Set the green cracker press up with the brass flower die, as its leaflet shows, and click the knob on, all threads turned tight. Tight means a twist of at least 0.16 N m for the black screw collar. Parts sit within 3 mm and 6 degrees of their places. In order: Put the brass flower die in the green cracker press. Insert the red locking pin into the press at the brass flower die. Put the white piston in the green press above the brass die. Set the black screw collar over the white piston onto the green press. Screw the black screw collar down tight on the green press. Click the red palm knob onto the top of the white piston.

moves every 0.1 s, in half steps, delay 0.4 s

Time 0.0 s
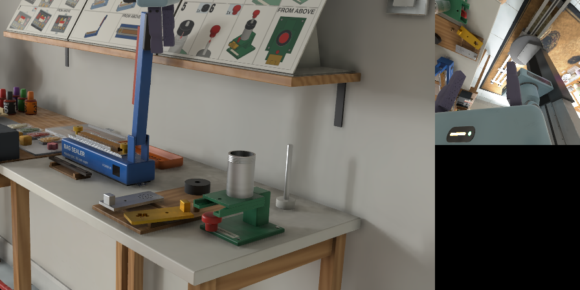C513 R479517467506600505487506401072e407458510

hold
B500496500
B500487500
B500474500
B500461500
B499451501
B499445501
B500441500
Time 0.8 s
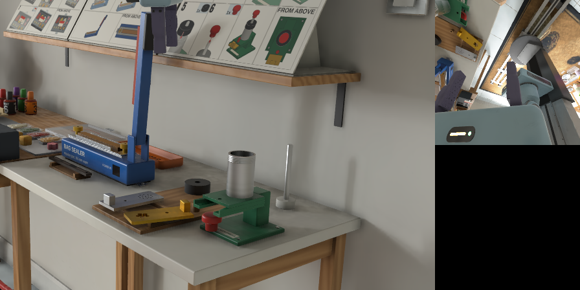C513 R481517465506600505487505401072e409458508

B500441500
B500443500
B499448501
B499457501
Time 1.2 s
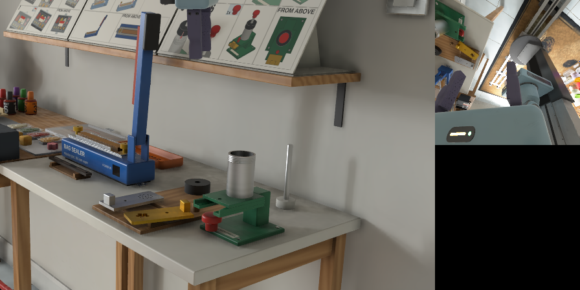C513 R496517449506600505487505401072e422458493

B500467500
B500479500
hold
hold
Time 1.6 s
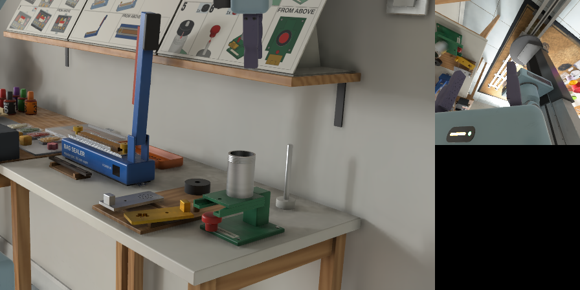C513 R512517430506600505487506401072e438458474

hold
hold
hold
hold
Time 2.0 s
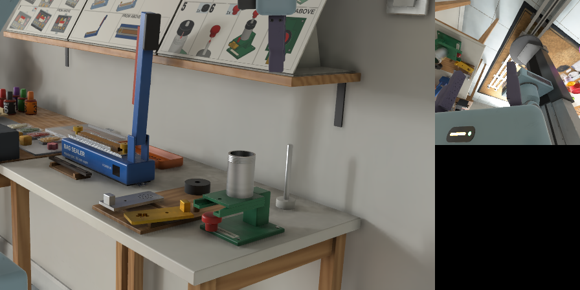C513 R517517425506600505487506401072e445458467

R491506513498484499500
R479514527497466497500
R468520544494448498500
R460528553494434498500
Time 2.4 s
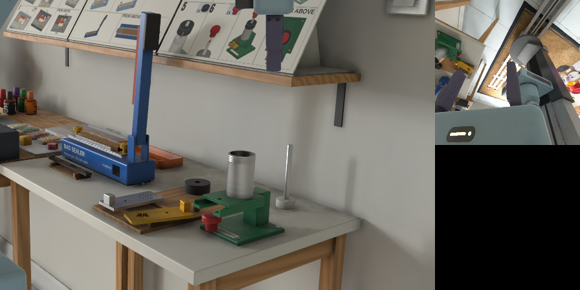C513 R517517425506600505487505401072e445458467

R452532565494424498500
R448534569493416496500
R447536571493414496500
R447536571493414496500
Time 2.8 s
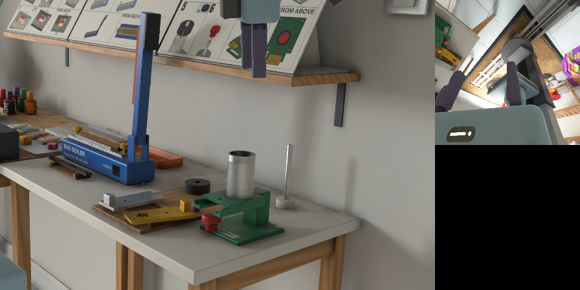C513 R512521432507600504517502401072e438455467

R448534569491414498500
R450534570491414498500
R453534570493414499500
R451534569493416499460
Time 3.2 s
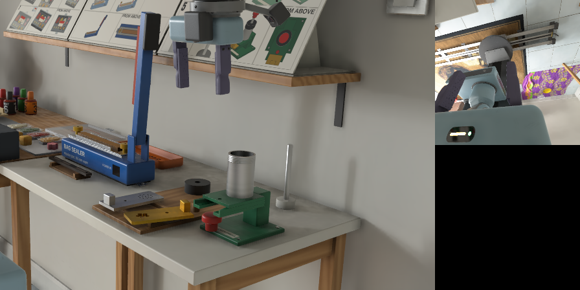C513 R500528447507600503572497431072e423448462

R455536567493416499460
R457536568490414499460
R458536567490414499500
R461534567492414501500
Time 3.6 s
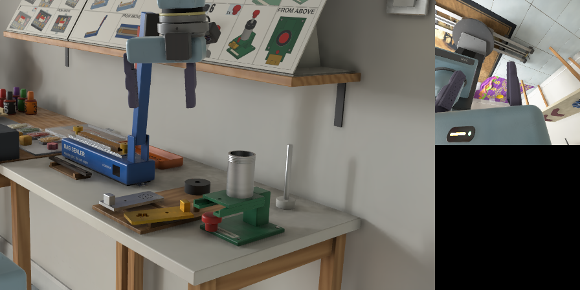C513 R489536462508600501599493490072e415445455

R462534565492414501500
R464534566492414501500
R468534565492416501500
R472536563492414501500
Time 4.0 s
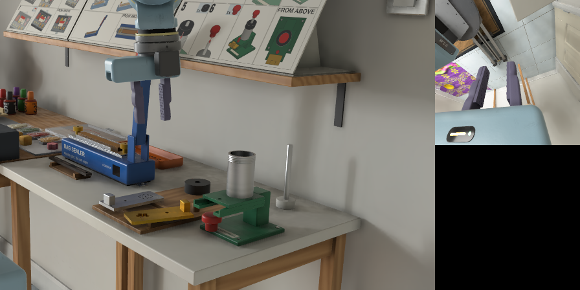C513 R480544477508600499585494553028e413445455

R476536564492414501500
R481532562492414503500
R489532562492414503500
R496534560492414503500
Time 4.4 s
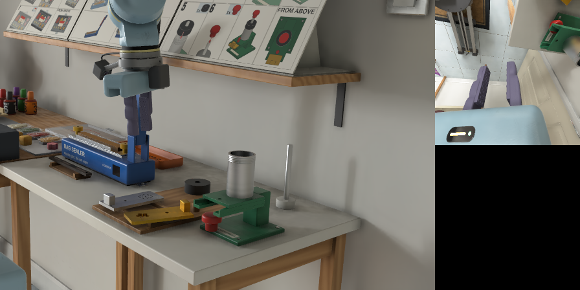C513 R473552491508600498535499594028e414447462

R503534558492414503500
R509532558492414503500
R517532557492412503500
R524532555492414503500
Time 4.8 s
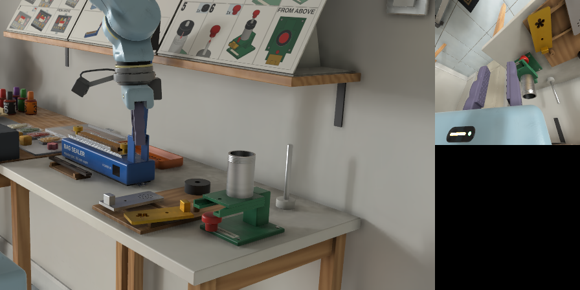C513 R469559505507600496470506595029e417450471

R532532554493414505500
R535532554493414505500
R539534552492414506500
R539536552492416506500e552546532
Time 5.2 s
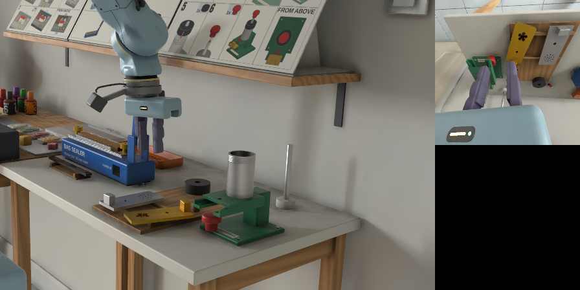C513 R472567517507600494418509556029e425456480

R539540547495422506500e549548529
R530542539496434505500
R521544521497460503500
R510540506499484502500
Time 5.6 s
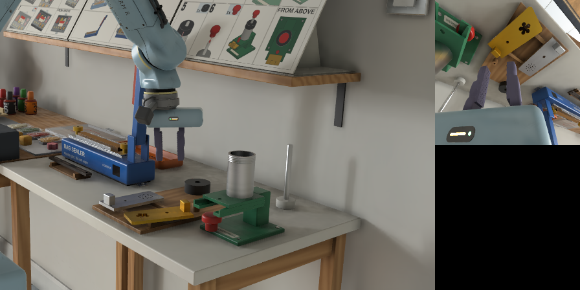C513 R479574529506600492400506494029e437465487

R503524500
hold
hold
hold
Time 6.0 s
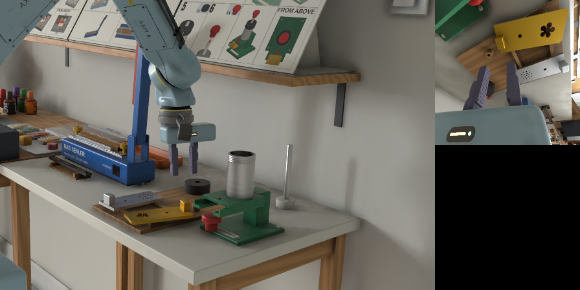C513 R485584536505599491411501455029e446475493

hold
R502516494500502500500
R506530490502502501500
R509540487500504503500
R507540485
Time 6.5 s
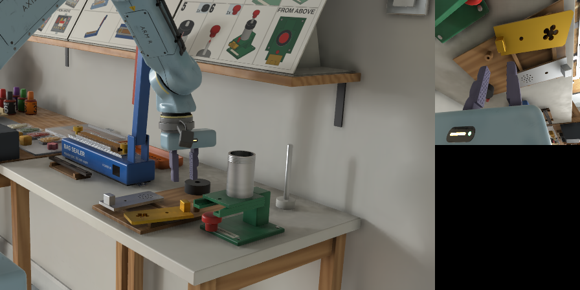C513 R485586536506599492411501455028e447477494

R505538491
R503532497
R503526500
R506520500
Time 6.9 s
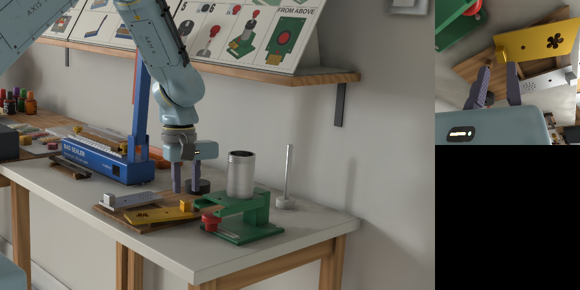C513 R487592533504600492410500457029e450479495

R504510501
R502502501500500500471
R500500500
hold
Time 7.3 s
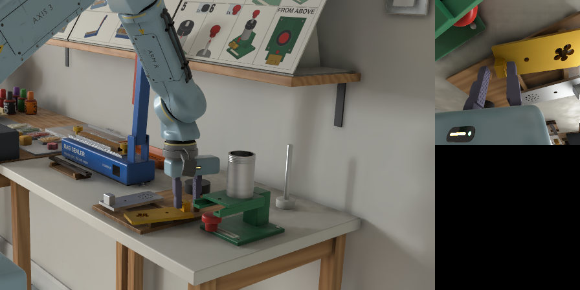C513 R487599533504600491410500457028e453484497

hold
hold
hold
hold
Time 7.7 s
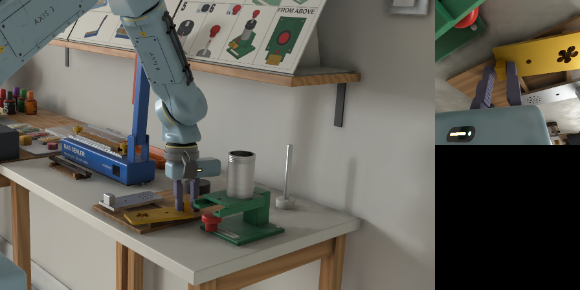C513 R488600533504600491410500457015e453485497

hold
R498478499502502501500
R497458497503506503500
R489454485509528508500
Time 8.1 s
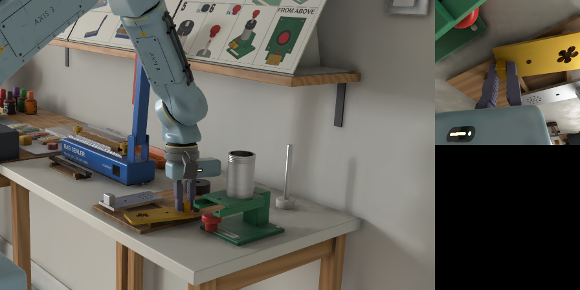C513 R488600533504600491410500457013e453485497

R481464473518552516500
R478476465523564522500
R476486461522570527500
R474494459516572530500
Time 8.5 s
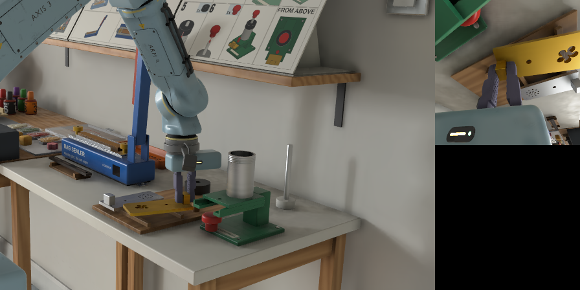C513 R487594532502600494408500461013e453482495

R474494459512574532500
R477492456507574532500
R480494456503574534500
R482494453498574533500
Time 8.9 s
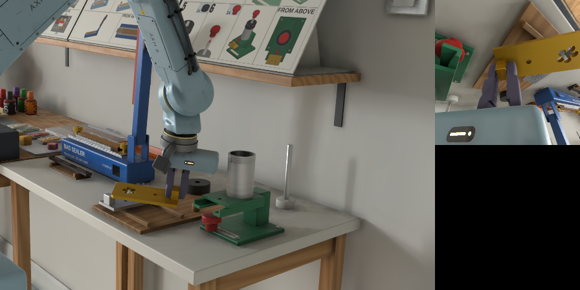C513 R482590524487598512401486509013e457474482

R485492453492574530500
R486490451486572528500
R489492451481572526500
R491492450476572522500
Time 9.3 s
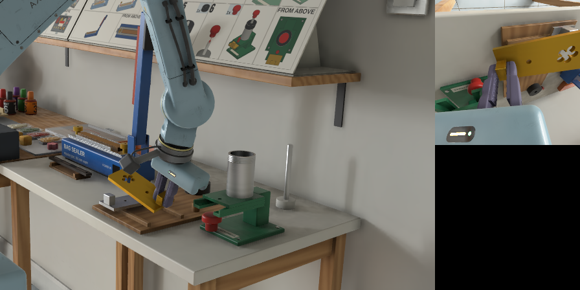C513 R477589515476593527427464559013e463472470

R491492450474572517500
R492492448471572512500
R493492447471572506500
R496490449469572499500
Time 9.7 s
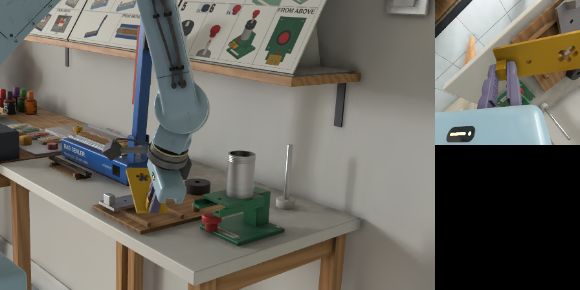C513 R475588504474592530478464591013e461468465

R498492451469572497500
R503494460472568492500
R512498474478556492500
R522502496487534494500
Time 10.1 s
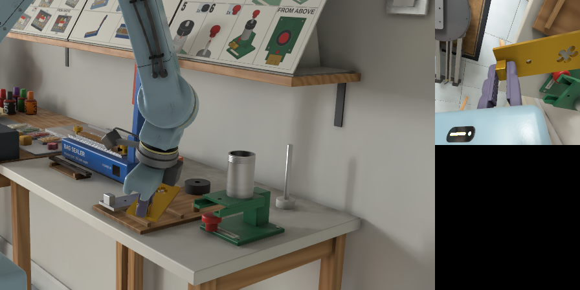C513 R473586493482596521533486593013e452463469

R528506516495512496500
R518504516500502500500
R506500505
R502498501501500498500
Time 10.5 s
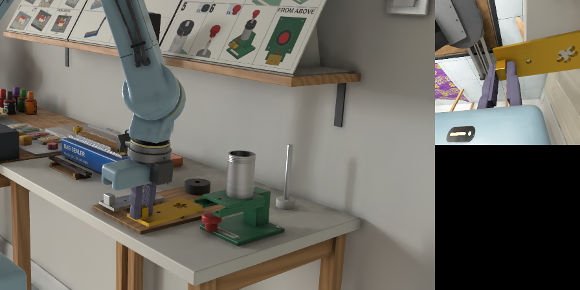C513 R475586486493600507572500569013e442461477

hold
R502498501
R506500508
R514502517500500497500
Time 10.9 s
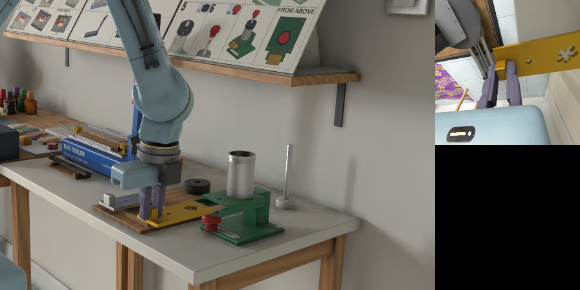C513 R478587488494600506574500568013e442464481

R519504521
R521502521501500498500
R524500521
R526498522
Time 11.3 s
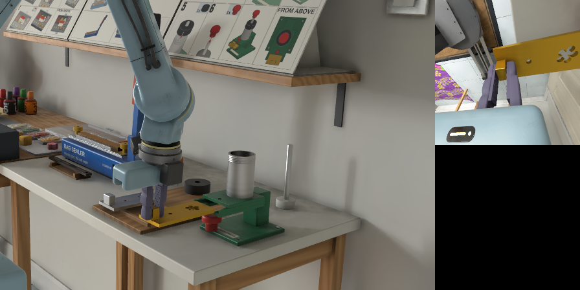C513 R479587489494600506574500567013e442464481

R529498528
R537498534
R546498542
R549498545
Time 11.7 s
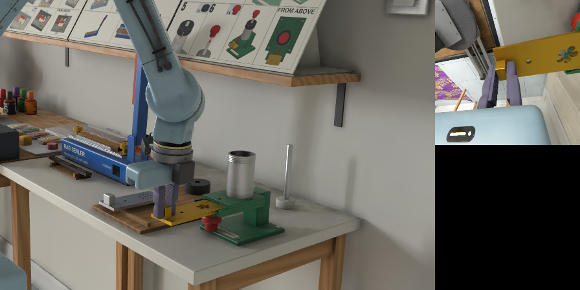C513 R484588494495600507574499567013e443467485

R543498539
R534498532
R527498524
R520498517
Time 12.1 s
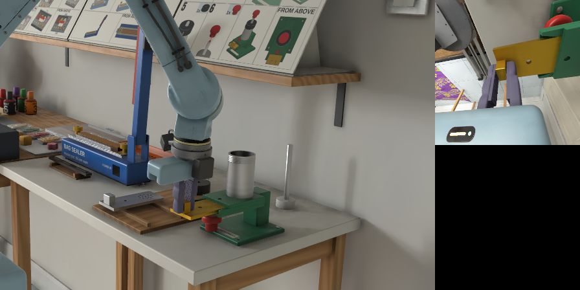C513 R492588502495600506574499567013e445471489

R511498509
hold
hold
R502500504501498498511
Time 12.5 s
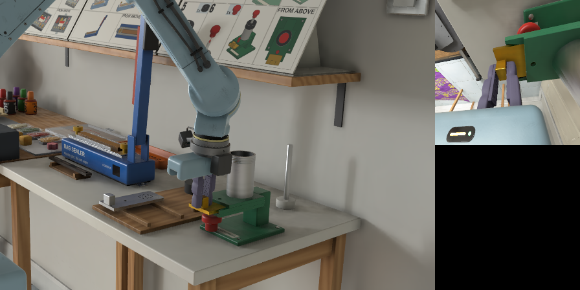C513 R499588508495600506574500567013e447476493

hold
R500502500500500500500
hold
R503490500
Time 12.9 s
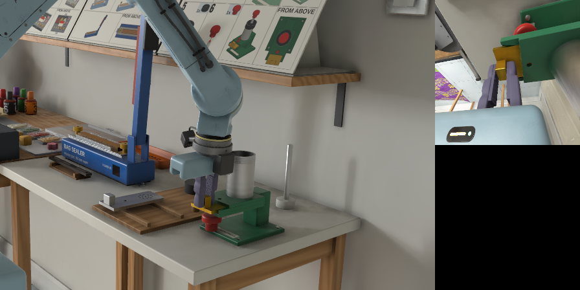C513 R500588509495600506574500567014e448477494

R506472502e489488498
R500460506498492496500e474482499
R487462512495478490500e459476502
R470466519489464482500
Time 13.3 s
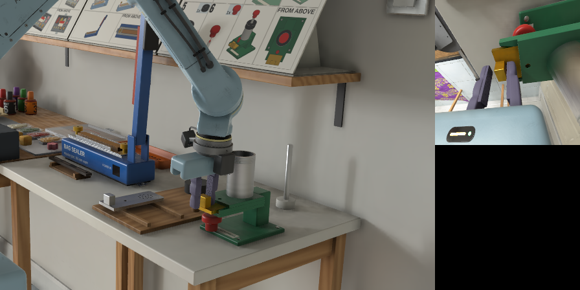C513 R500588509495600506574500567025e448477494

R458472527483448477500
R453478539478436476500
R454484550477430475500
R459494563480426480503
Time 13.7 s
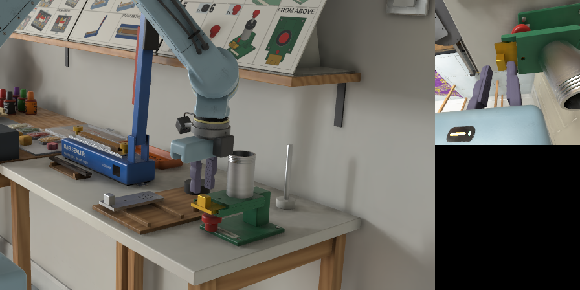C513 R499580511499600503566498575025e443473494

R467504578483424486500
R481514589489422491500
R488520600494422495500
R495526604500422497500
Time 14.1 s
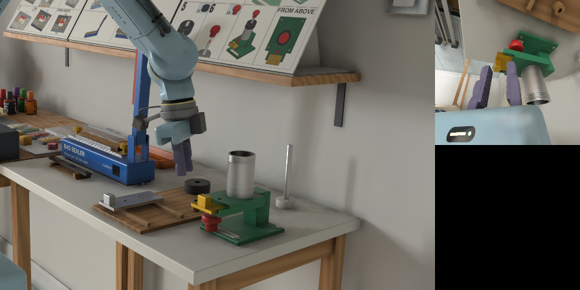C513 R489575520519598493523503597025e426469498

R495530607506422500500
R495530610513420500500
R498530609518420500500
R501530609524424500500
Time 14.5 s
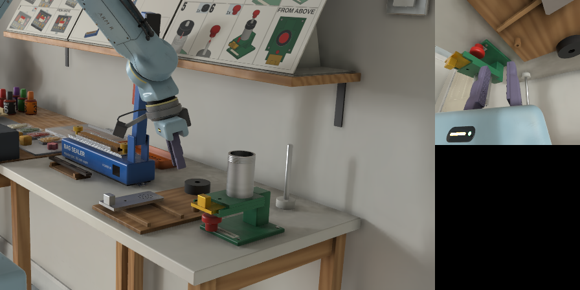C513 R485579540528596500465511593028e422473503

R501530612528426498500
R503530603528434495500
R507530590526448491500
R508528570521466494500
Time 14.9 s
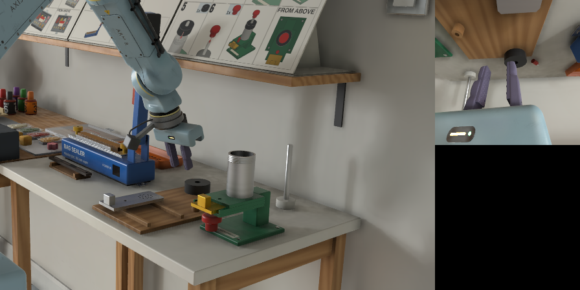C513 R484586564520595524418503557028e436479504

R509528548510484498500
R509520526
R504510511
hold
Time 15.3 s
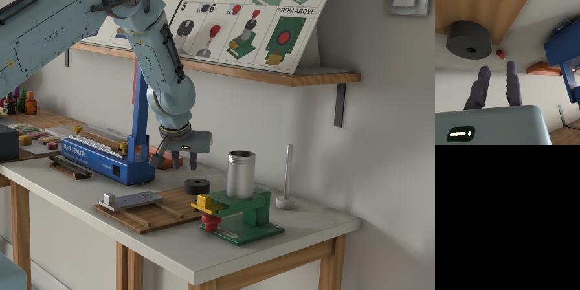C513 R484593585508588547401501515028e455493503

hold
hold
R512512505500500503500
R519526511500498503500
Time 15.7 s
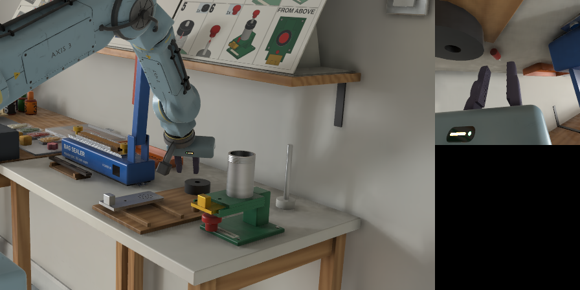C513 R485596590506587549401501511028e459501505

R519534514
R513528516499498502500
R510524513
R509520511
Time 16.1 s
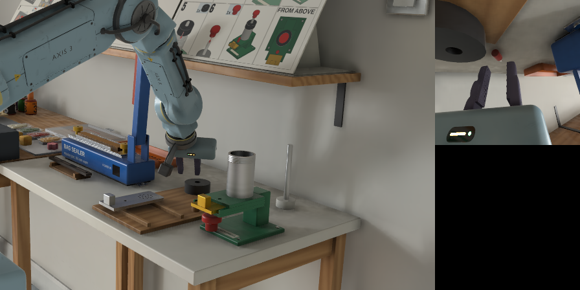C513 R487598591505587549401500511028e460503505

R503510505
R502502501500502500472
hold
R500500500500500500500
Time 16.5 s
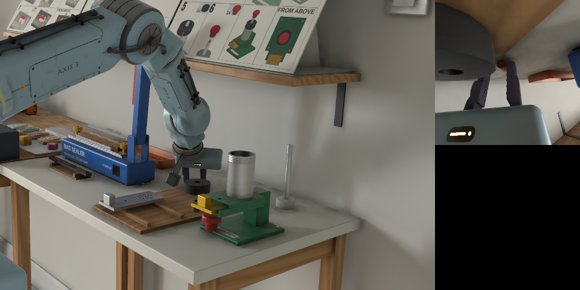C513 R489604594504587549400499509028e463511507

hold
hold
hold
hold
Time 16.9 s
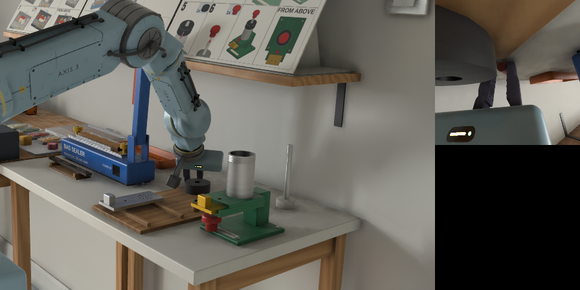C513 R490605595504587549401499510013e463513508

hold
R500480500
R500460494501498498500
R493452468500490494500
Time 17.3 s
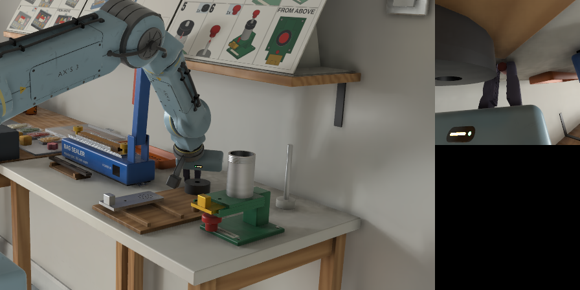C513 R490605595504587549400499510012e463513508

R487460441498482490500
R483468427498478487500
R483478419496476486500
R483484406492472482500
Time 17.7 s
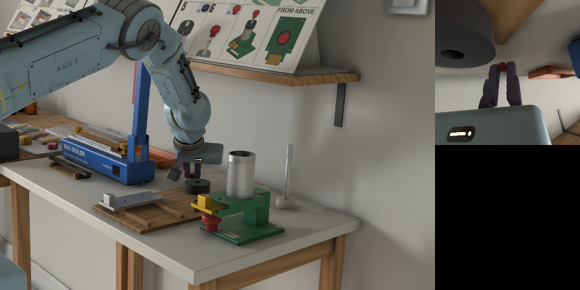C513 R490600593504587549400500508012e463510507

R484482393486468477500
R487482383476466469500
R494482376468464464500
R501482379457466461500
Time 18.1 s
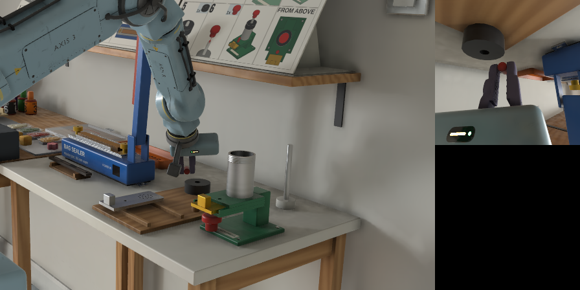C513 R486593577505588548401510491012e464495496

R513478384450468457500
R524474399444470455500
R537470411441474455500e397486552
R548466423439478455500
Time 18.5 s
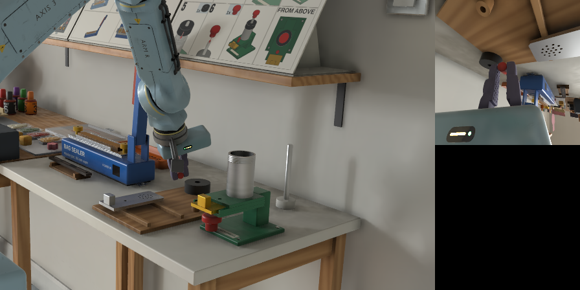C513 R484589551515593533411528463012e456479489

R556464429436480455500
R558462439434482457500
R561462444433484458500
R553470454441488465500
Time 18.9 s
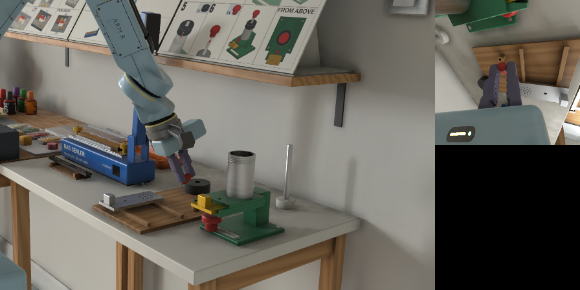C513 R491583529542591501433532433012e434470496

R543480463451492471500
R527500478469496481500
R514520493485498490500
R505522497
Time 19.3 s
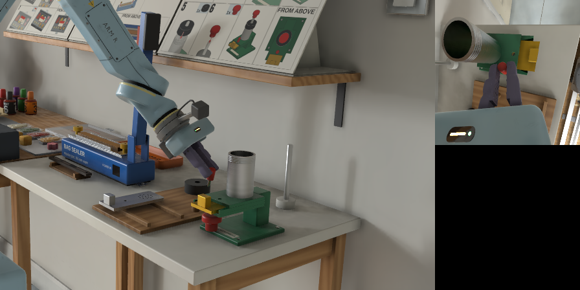C513 R503575516568566470450512414012e419477508

hold
R500500500500500500500
hold
hold
